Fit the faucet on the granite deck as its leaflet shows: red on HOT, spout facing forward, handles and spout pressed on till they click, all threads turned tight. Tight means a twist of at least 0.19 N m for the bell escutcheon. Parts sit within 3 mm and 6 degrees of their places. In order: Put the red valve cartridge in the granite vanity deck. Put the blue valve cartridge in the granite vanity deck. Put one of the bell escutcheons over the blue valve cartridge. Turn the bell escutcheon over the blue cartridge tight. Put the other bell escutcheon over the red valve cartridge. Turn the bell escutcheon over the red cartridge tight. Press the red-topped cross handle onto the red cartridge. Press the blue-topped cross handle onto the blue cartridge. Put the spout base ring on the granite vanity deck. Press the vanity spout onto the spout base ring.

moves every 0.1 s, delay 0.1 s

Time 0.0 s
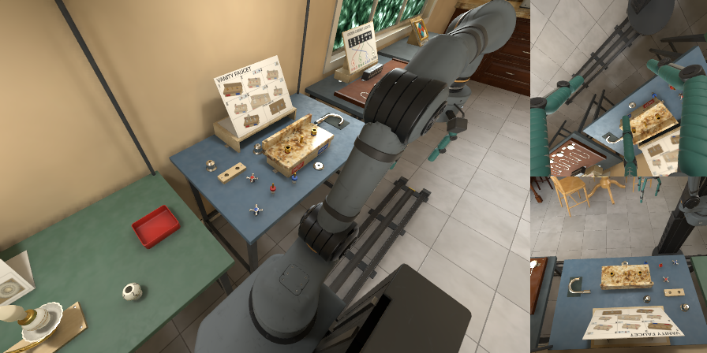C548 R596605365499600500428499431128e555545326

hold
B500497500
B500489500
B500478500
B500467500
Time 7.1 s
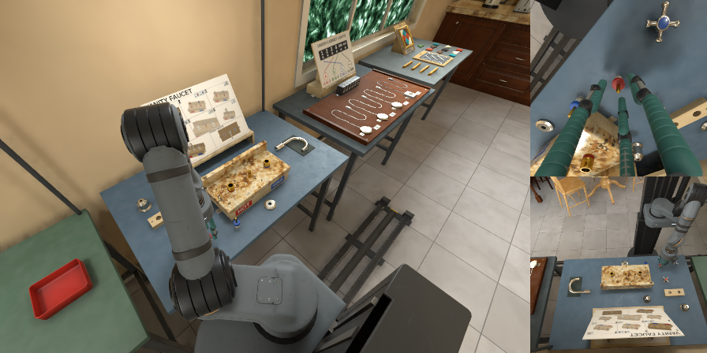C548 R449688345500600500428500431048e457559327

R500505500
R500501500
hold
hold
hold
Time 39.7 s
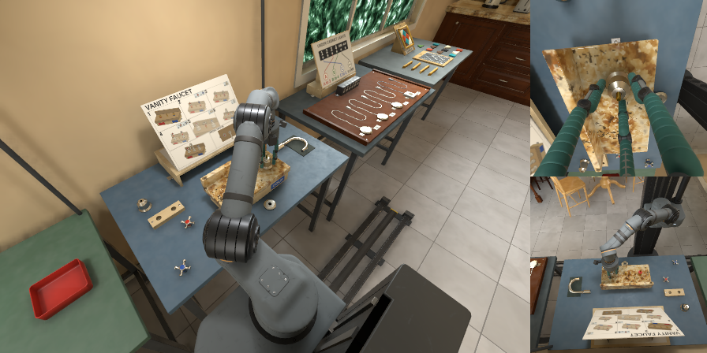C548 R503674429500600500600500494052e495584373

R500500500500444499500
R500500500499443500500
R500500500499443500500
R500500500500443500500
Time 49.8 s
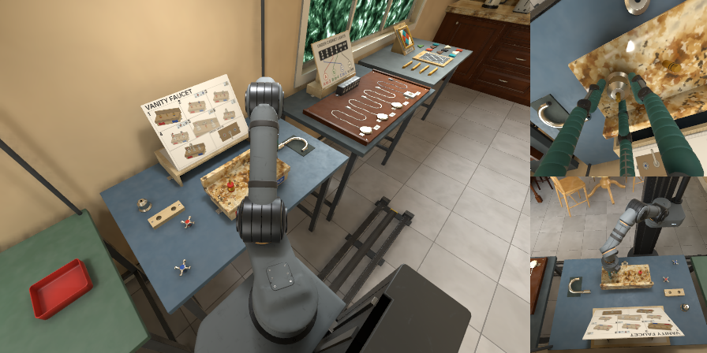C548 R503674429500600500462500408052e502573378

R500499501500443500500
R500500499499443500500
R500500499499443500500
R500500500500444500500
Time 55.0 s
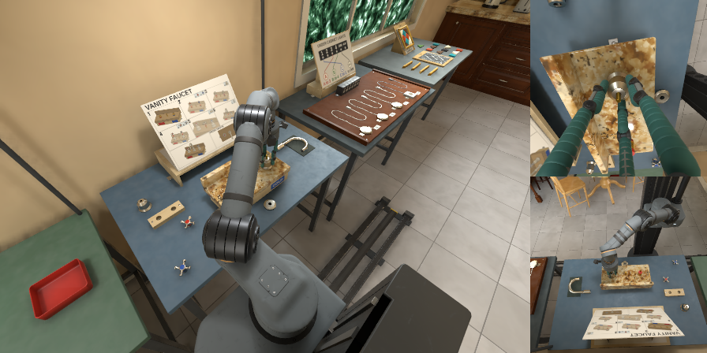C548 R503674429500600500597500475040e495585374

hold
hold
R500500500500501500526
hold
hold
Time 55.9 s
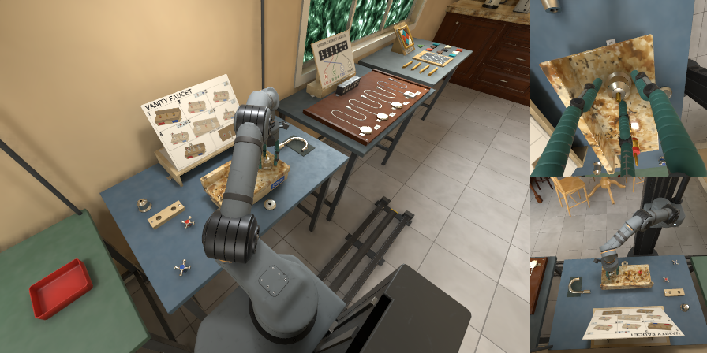C548 R503674429500600500596500471066e495586374

R499487499500496500500
R497475499500485500500
R493463498500469500500
R485458495500458500500
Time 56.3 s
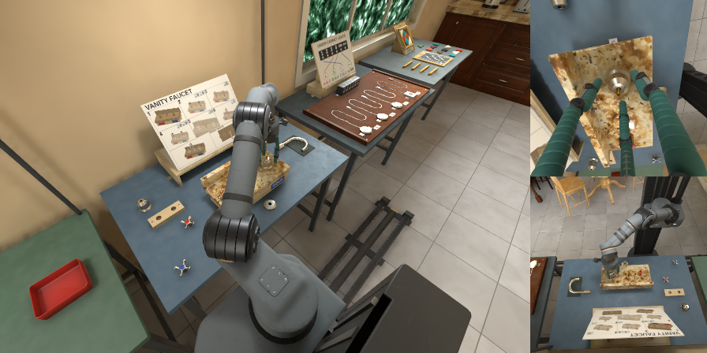C548 R502668429500600500598500481066e494582372

R475460492499453500500
R465469489499452499500
R458481486499452499500
R453491484499451500500
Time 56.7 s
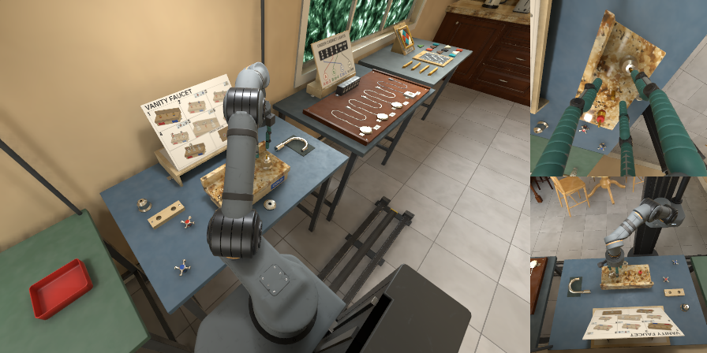C548 R492652426500600500588500548066e489570367

R452499484499452500500
R452505485499452500500
R452509485499452500500
R452511485500452500500
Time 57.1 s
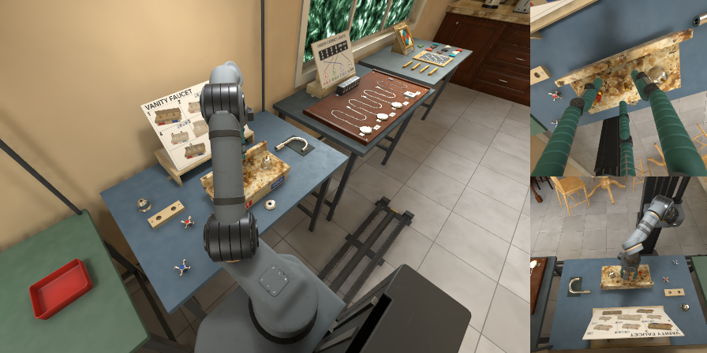C548 R471650418500600500531500595066e478566361

R452512484500452500500
R453512484499452500500
R453512484499452500500
R453512485500452501500
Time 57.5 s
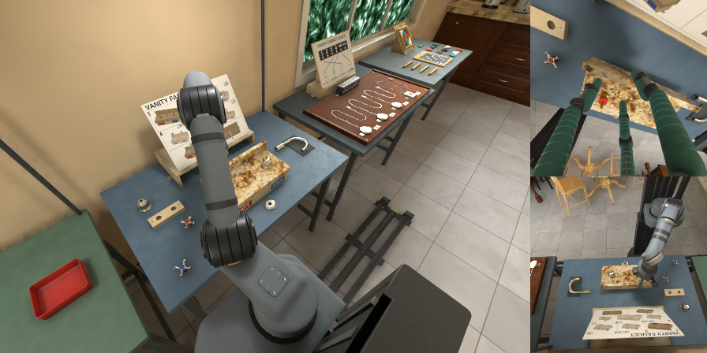C548 R450656411501600500459500591066e467566358

R453512485500453501500
R453512484499453500500
R453512485500452500500
R453513485500452501500
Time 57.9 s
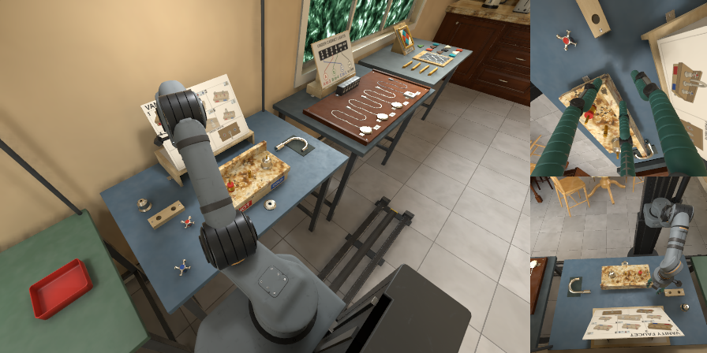C548 R430661404501600500408501539066e456569356

R453512484500452501500
R453512484500452501500
R452512484500452500500
R453513485500452500500
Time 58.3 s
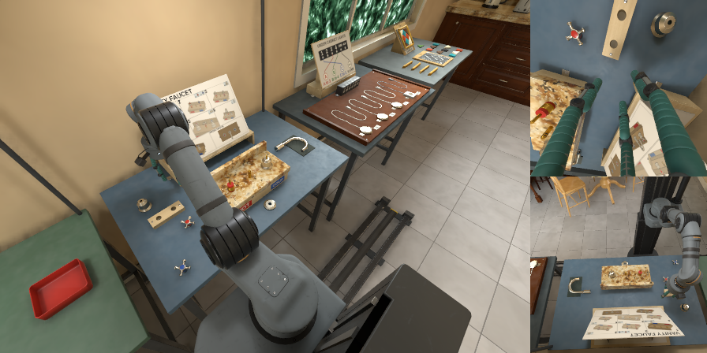C548 R409667397501600500406501466066e444575354

R453514485500452501500
R454516486501453502500
R455517486504453504500
R459518487506457505500
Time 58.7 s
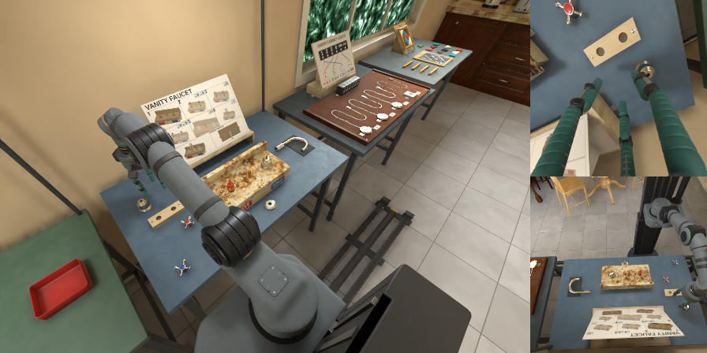C548 R388673390500600501454500411066e433589352

R466517490506463505500
R476517494505473504500
R486515498503487503500
R494510500501496502500
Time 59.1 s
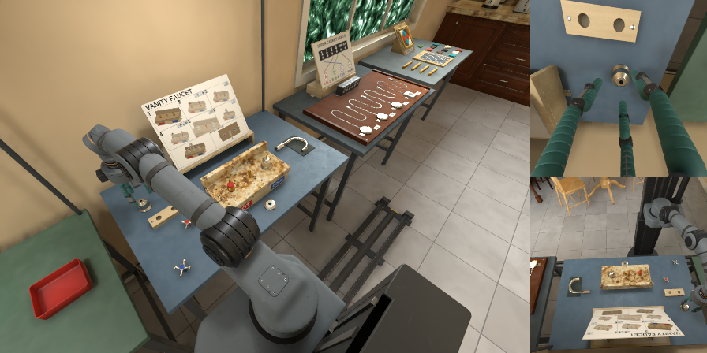C548 R374681385492599506508507401066e427595347

hold
hold
R500500500
hold
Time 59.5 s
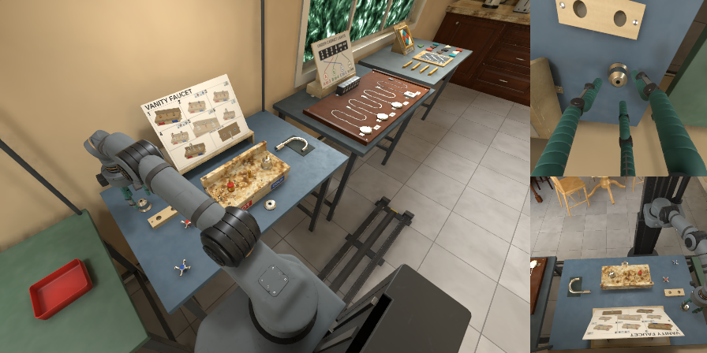C548 R372683385490599507512508401066e426596347

hold
hold
R500506501
R500514501500500499500
R501521501
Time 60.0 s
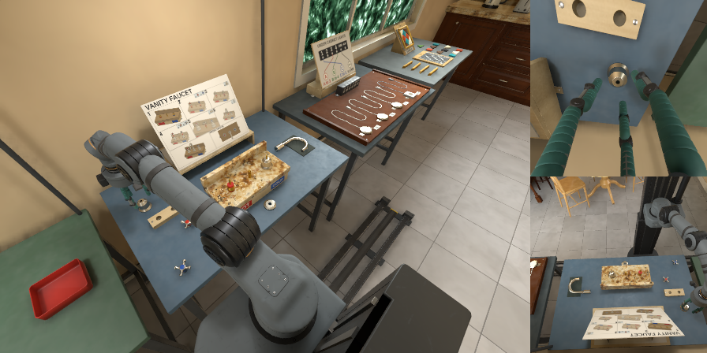C548 R372684385490599507511508401066e426597348

R500522501
R500517500
R500510500
R500505500
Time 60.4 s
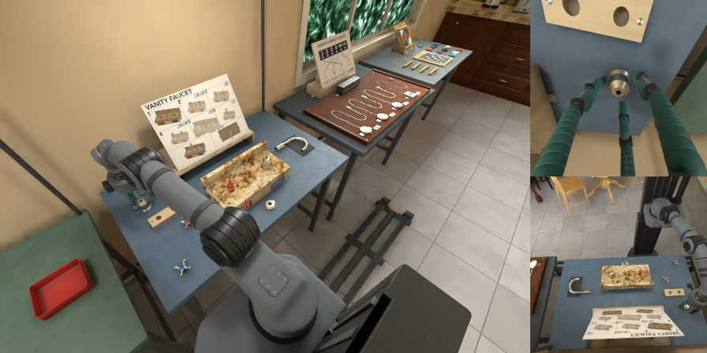C548 R372693385491599507511508401066e425603348

hold
hold
hold
R500500500500500500464
hold
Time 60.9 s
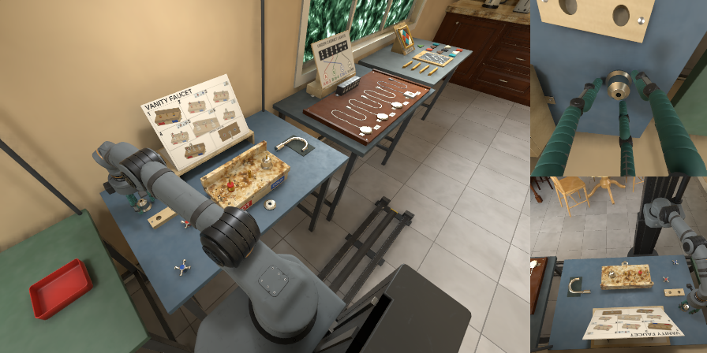C548 R372694385491599507511508401066e425603348

hold
hold
hold
hold
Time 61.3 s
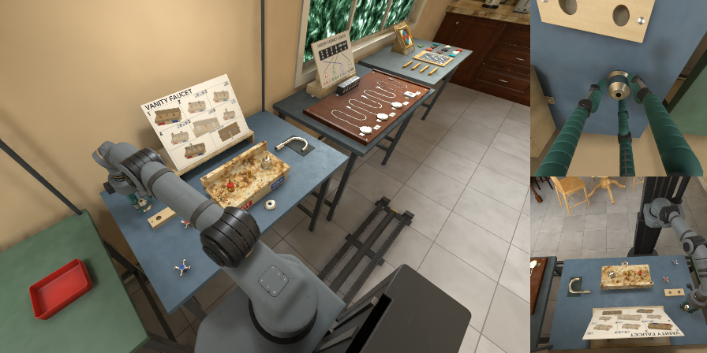C548 R372694385491599507511508401045e425603348

hold
hold
hold
hold
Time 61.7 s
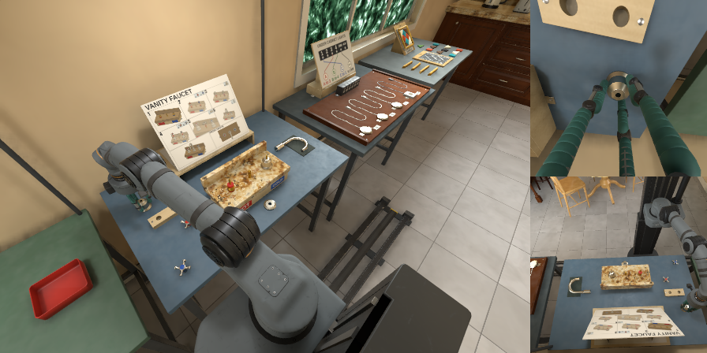C548 R373694385491599507511508401040e425603348

R499499500
R501493501500499500500
R505483501499496499500
R517473501498489495500
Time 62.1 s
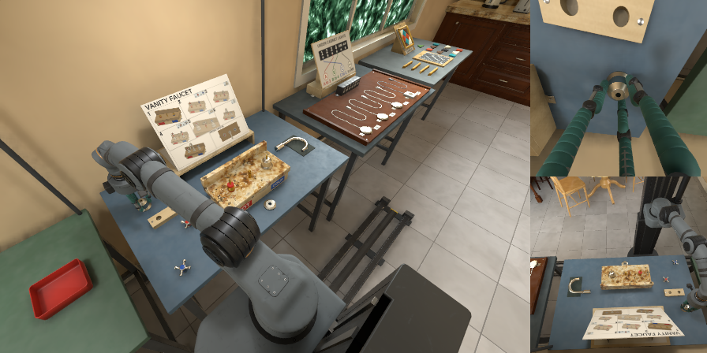C548 R373693385491599507512508401040e426602348

R528466501497483493500
R537467502497479493500
R544470503497478495500
R548473504498477497500
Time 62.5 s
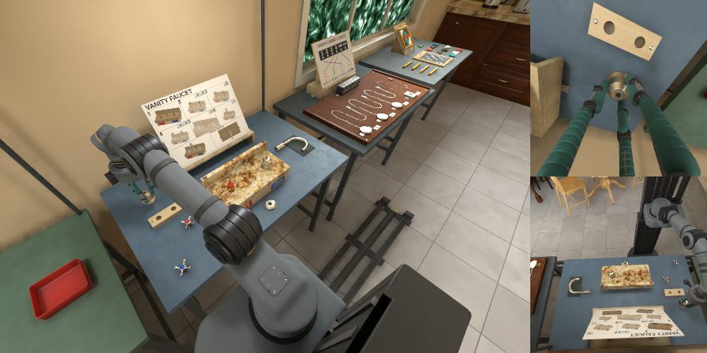C548 R384680386498600503535503407040e431591350

R549475504499477498500
R550477503499477498500
R550479503499477498500
R550479504499476499500
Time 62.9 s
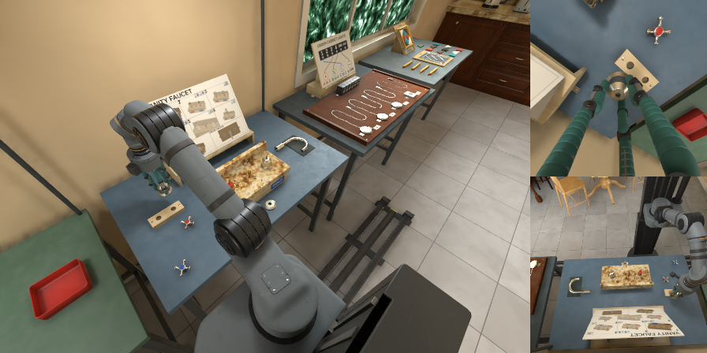C548 R404669388499600501565502424040e446572352

R550479504499477499500
R551480504499477498500
R550480504499477498500
R550481505499477499500
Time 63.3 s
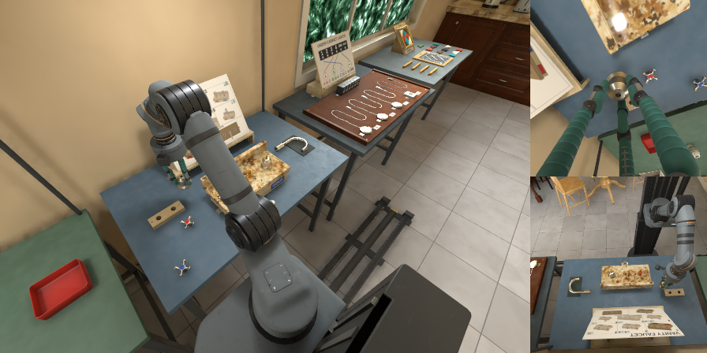C548 R426660390499600501588501452040e463560351

R551482505500477499500
R552484505500477499500
R550487504499478499500
R539495503499482499500
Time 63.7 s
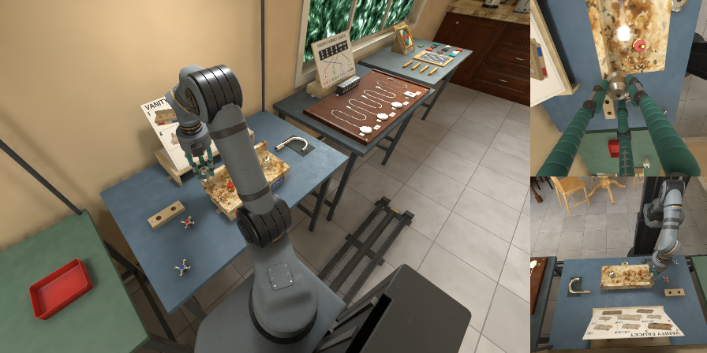C548 R449652392499600501599501486040e480552349

R527503502500487499500
R521506502500490499500
R519505503500491499500
R516512502500493499500e514504507
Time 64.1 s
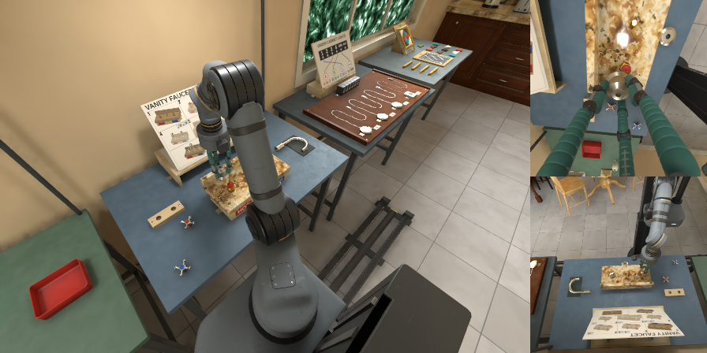C548 R462652393499600500600501508040e490550349

R509523500500496500500
R504526500
R500520500
R499511500
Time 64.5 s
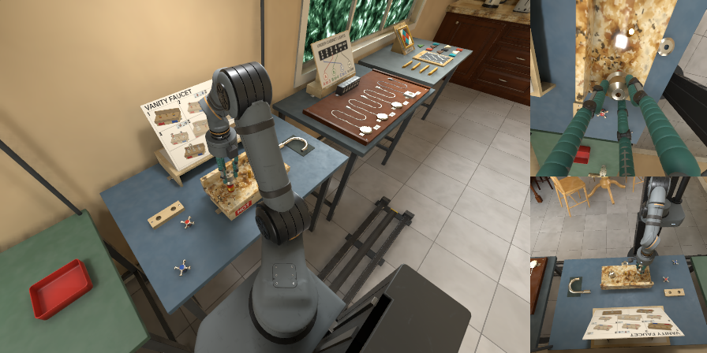C548 R467661394500600500599500515040e492553353

R501504499
hold
R500499500
hold
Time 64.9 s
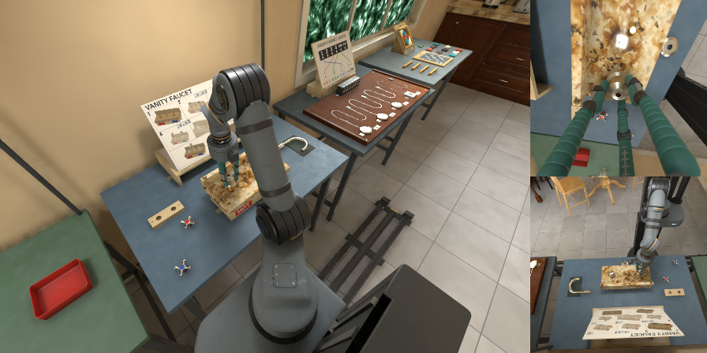C548 R467664394500600501599500515040e492554354

hold
hold
hold
R500500500499500501500
R500501499498500503500e510504504
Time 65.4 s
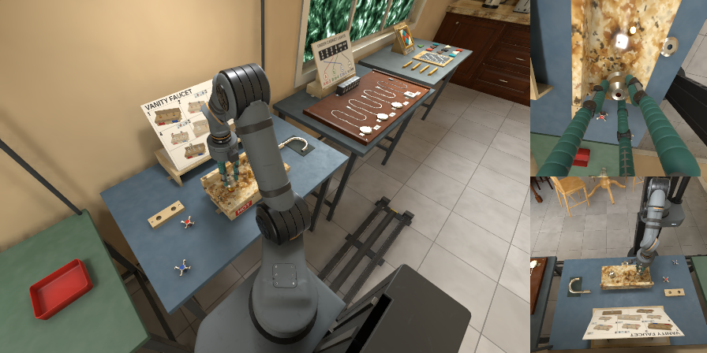C548 R467664394500600500599500515040e492554354

R501503499498500503500e512505504
R501504499
R500504500
R499505499
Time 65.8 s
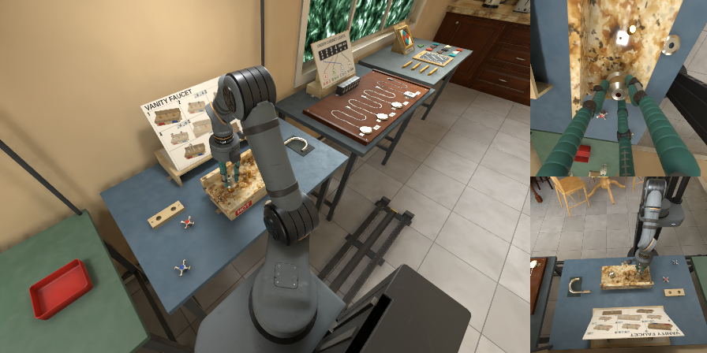C548 R467665394497600498599504515040e494556356

R500505499
R501504500500500501500
R500504500
R500505500
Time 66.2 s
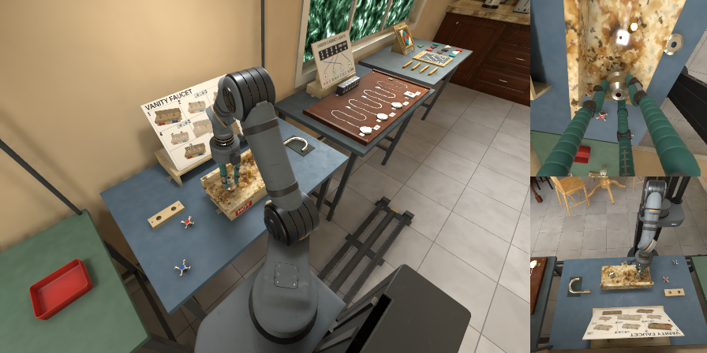C548 R467667393496600498599504515040e494556357

R500505500
R499505500
R499505500
R499505500
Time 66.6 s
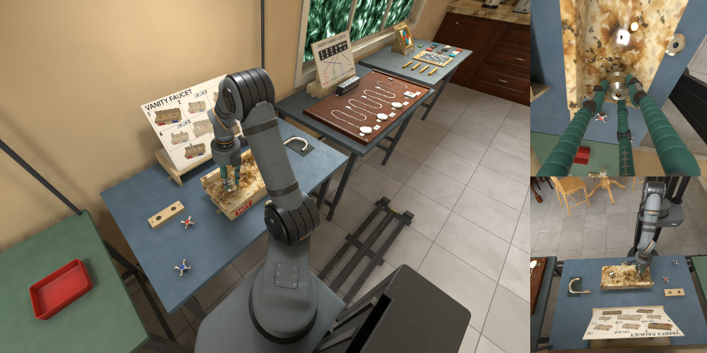C548 R467670393496600498599504515040e494557358

R499505500
R499505500
R499505500
R499505500
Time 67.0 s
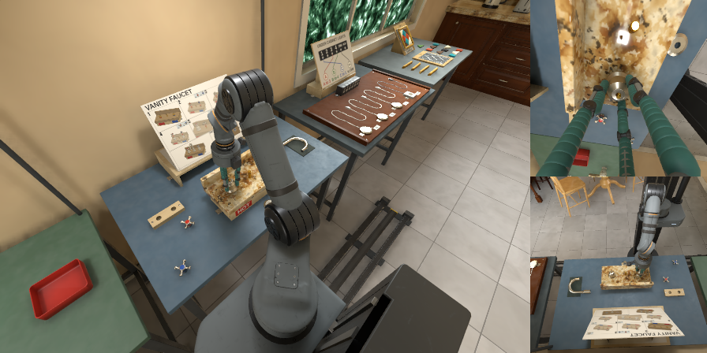C548 R467672393496600498599504515040e493558359

R499505500
R499505500
R500500500500500500500
R499500500
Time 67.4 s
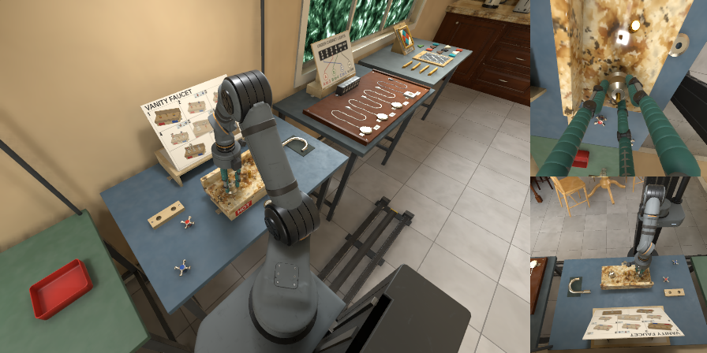C548 R467674394496600498599504515040e493559360

hold
hold
hold
hold
R498500500500516501500
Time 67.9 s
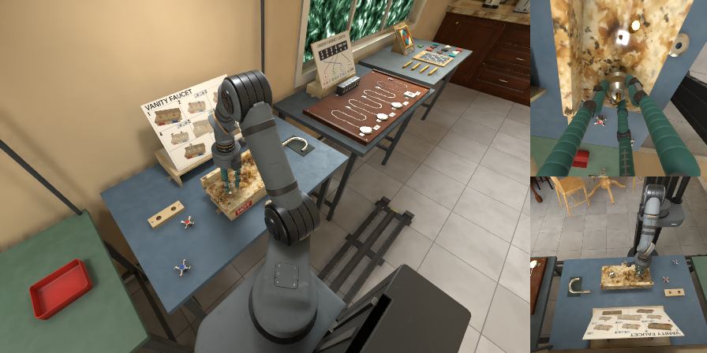C548 R467674393496600498599504515040e493559360

R498500500500534501500
R498500500500547501500
R498500500500554501500
R498500501501557501500
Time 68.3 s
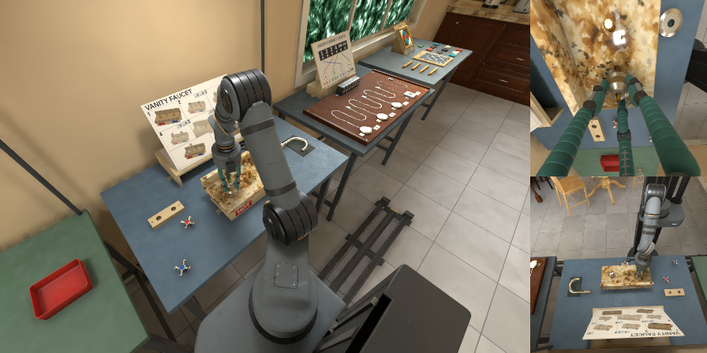C548 R467674393496600500596503471040e492558359

R498500501501558501500
R498500501501558501500
R498500501501557501500
R499500501501557501500
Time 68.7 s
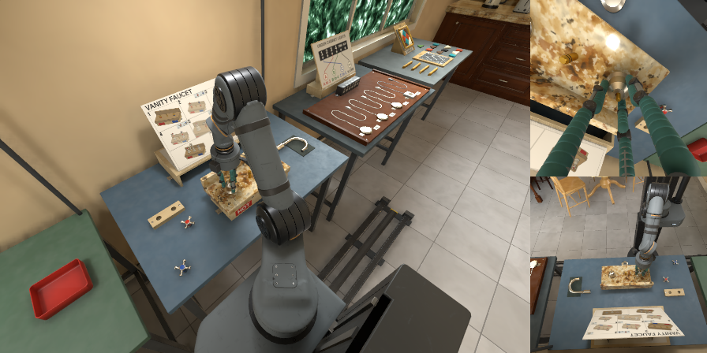C548 R467674393498600503539503408040e489557358

R499500501501557501500
R499500501501557501500
R499500501502558501500
R499500501502558500500
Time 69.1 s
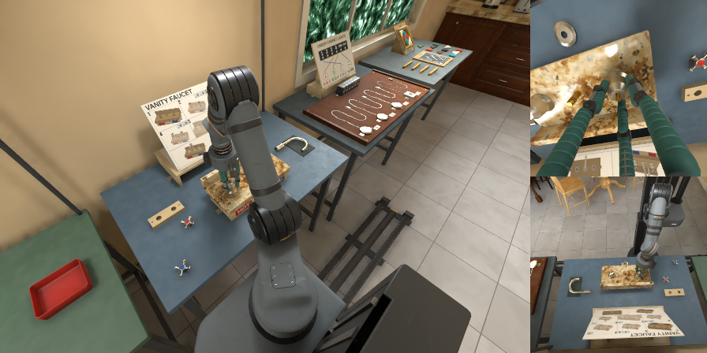C548 R467674393501600503454503411040e486556358

R500500501501557500500
R500500501501557500500
R500500501501557500500
R500500501501557500500
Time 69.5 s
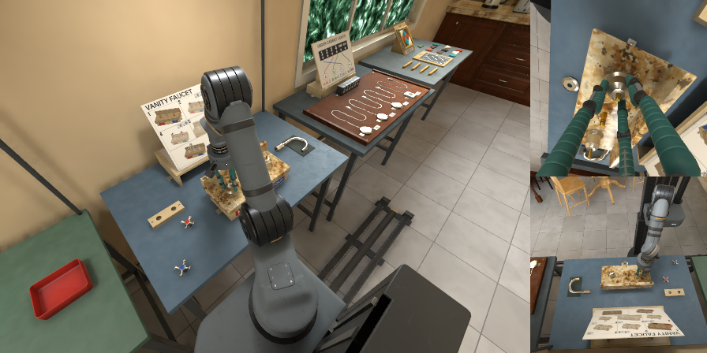C548 R467674393504600501402504479040e483556358

R500500501501557500500
R500500500501557500500
R500500500501557499500
R500500500501557499500
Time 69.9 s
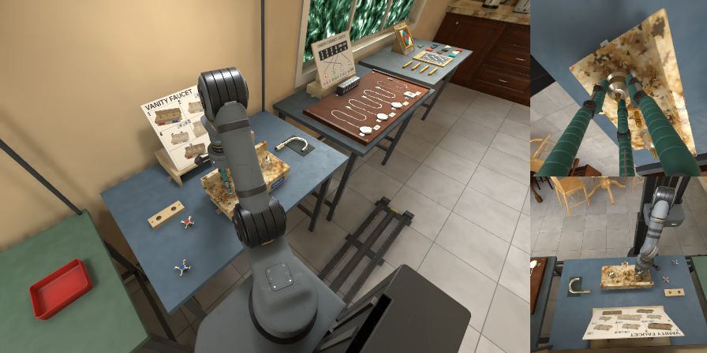C548 R467674393504600497422504562040e481557359

R501500500501556499500
R501500500501557499500
R500500500500557499500
R500500500500556500500e502499499
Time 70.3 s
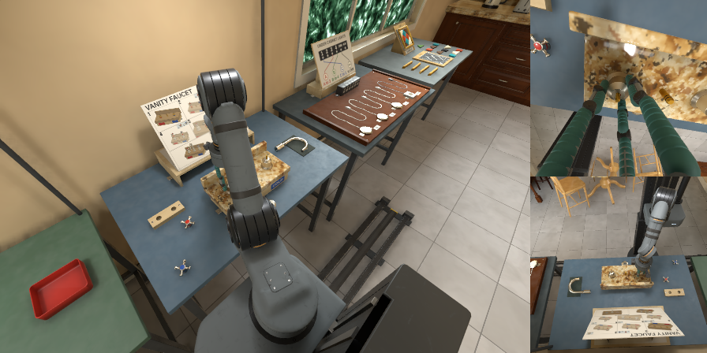C548 R467674393501600495498505600040e480558359

R500500500500557499500
R500500500500557499500
R500500500500555500500
R500500500500549500500
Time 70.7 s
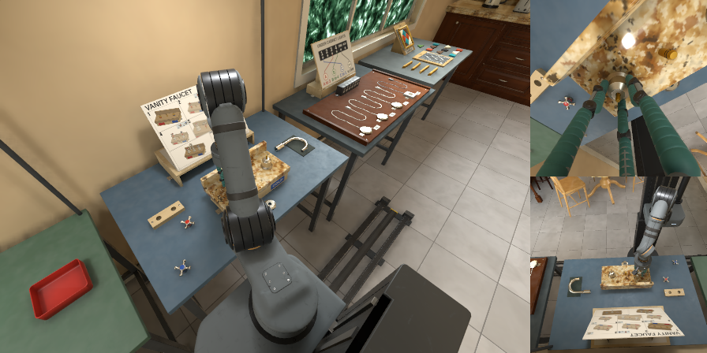C548 R467674393497600496576505565040e480557358

R500500500500540500500
R500500500500523500500
hold
R500500500500501500500
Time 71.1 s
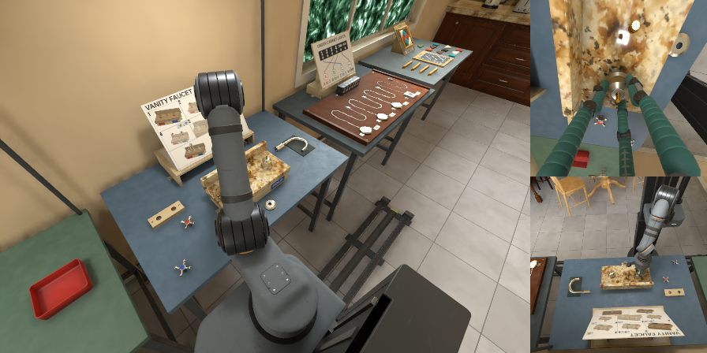C548 R467674393496600498599504513040e480557356

hold
hold
R500500500500500500512
hold
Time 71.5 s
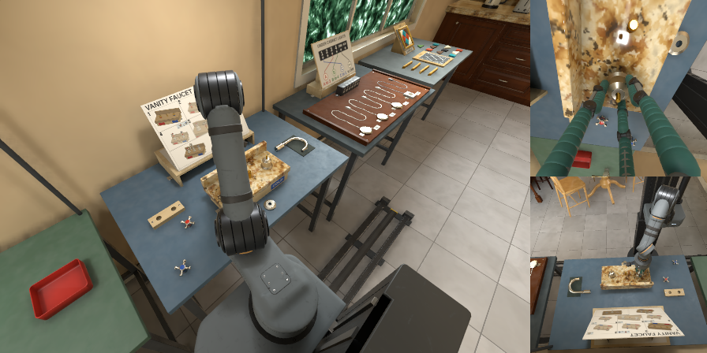C548 R467674393496600498599504512040e479557356

hold
hold
R500500500500497500500
R500500500500483499500
